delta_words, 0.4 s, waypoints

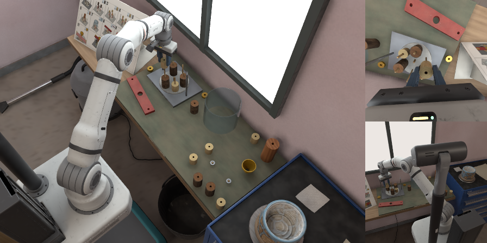R -77 1135 1063, -1 100 -1, -85 0 53, 33. Base. Camera 1285, 0 84 55, 100 0 0

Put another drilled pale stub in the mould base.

R left 1 down 52 close 6
